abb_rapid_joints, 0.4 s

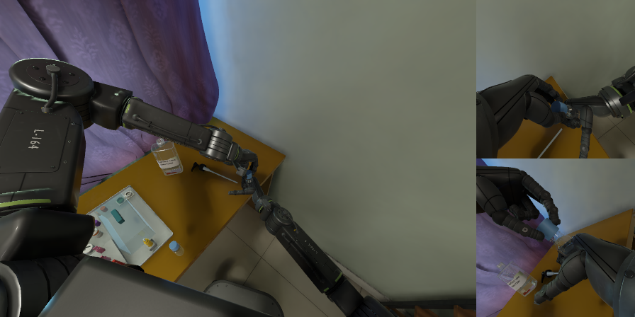R joints 14 15 -51 91 -45 0 152, 467 117 868, 7 100 -6, 100 -7 3, 29, tips 13 -12 103, 17 30 57, 5 29 56, -9 26 50, -20 32 46. L joints 107 39 -127 120 51 -37 75, 470 70 929, -7 -9 -99, -86 50 1, 16, tips 12 -24 104, 20 -52 106, 4 -53 105, -9 -36 47, -18 -35 43. Torso joints 729. Base. Head 14 49. Camera 129 21 1396, 64 16 -75, 25 -97 0
T_ROB_R: MoveAbsJ [13.8,14.9,-51.2,91.2,-45.1,-0.4,151.8], vmax, fine, tool0;
T_ROB_R: g_MoveTo 29.0;
T_ROB_R: Set_thumb [12.8,-11.8,102.7];
T_ROB_R: Set_index [16.7,30.5,56.8];
T_ROB_R: Set_middle [4.9,29.1,55.6];
T_ROB_R: Set_ring [-9.5,26.3,50.4];
T_ROB_R: Set_little [-20.3,32.2,46.1];
T_ROB_L: MoveAbsJ [107.1,39.5,-126.9,120.3,51.0,-36.8,74.6], vmax, fine, tool0;
T_ROB_L: g_MoveTo 15.9;
T_ROB_L: Set_thumb [11.9,-23.8,104.2];
T_ROB_L: Set_index [19.6,-51.7,105.7];
T_ROB_L: Set_middle [4.5,-52.9,104.6];
T_ROB_L: Set_ring [-8.8,-35.7,46.8];
T_ROB_L: Set_little [-18.3,-34.9,42.7];
Set_torso [728.9];
Set_base [0.0,0.0,0.0];
Set_head [14.4,48.6];

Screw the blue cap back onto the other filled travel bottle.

T_ROB_R: MoveAbsJ [16.6,16.8,-53.6,90.3,-43.4,2.2,153.8], vmax, fine, tool0;
T_ROB_R: g_MoveTo 31.9;
T_ROB_R: Set_thumb [12.7,-11.9,103.0];
T_ROB_R: Set_index [16.7,32.7,53.1];
T_ROB_R: Set_middle [4.8,32.6,53.1];
T_ROB_R: Set_ring [-10.3,28.9,45.8];
T_ROB_R: Set_little [-17.9,32.0,45.9];
T_ROB_L: MoveAbsJ [114.3,36.4,-139.8,112.8,96.3,-9.3,9.8], vmax, fine, tool0;
T_ROB_L: g_MoveTo 0.8;
T_ROB_L: Set_thumb [13.7,-41.8,98.3];
T_ROB_L: Set_index [18.2,-41.2,101.8];
T_ROB_L: Set_middle [4.5,-46.5,102.0];
T_ROB_L: Set_ring [-8.5,-35.4,47.0];
T_ROB_L: Set_little [-18.0,-34.9,42.7];
Set_base [0.0,-0.1,0.0];
Set_head [14.2,48.6];
